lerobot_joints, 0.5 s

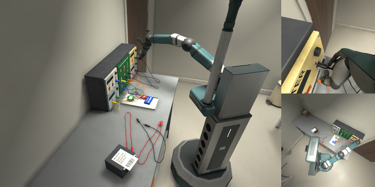R joints -38 54 46 57 90, 635 493 174, -12 67 -73, 67 -49 -56, 8, tips 17 31 106, 18 63 107, 7 43 72. Torso joints 620. Base. Camera -838 799 857, 79 -18 -58, -22 -98 0
{"j1.pos": -38.0, "j2.pos": 54.1, "j3.pos": 46.2, "j4.pos": 56.9, "j5.pos": 90.4, "grip.pos": 8, "thumb_x.pos": 17.3, "thumb_y.pos": 30.5, "thumb_z.pos": 106.4, "index_x.pos": 17.8, "index_y.pos": 62.9, "index_z.pos": 107.2, "middle_x.pos": 6.5, "middle_y.pos": 43.5, "middle_z.pos": 71.8, "t1.pos": 620.0, "forward.pos": 0.0, "left.pos": 0.0, "turn_left.pos": 0.0}

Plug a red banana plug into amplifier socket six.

{"j1.pos": -36.6, "j2.pos": 46.5, "j3.pos": 55.6, "j4.pos": 55.1, "j5.pos": 90.1, "grip.pos": 11, "thumb_x.pos": 17.5, "thumb_y.pos": 28.9, "thumb_z.pos": 106.3, "index_x.pos": 17.3, "index_y.pos": 65.7, "index_z.pos": 107.1, "middle_x.pos": 6.5, "middle_y.pos": 43.6, "middle_z.pos": 74.8, "t1.pos": 619.9, "forward.pos": -0.2, "left.pos": 0.0, "turn_left.pos": -0.1}
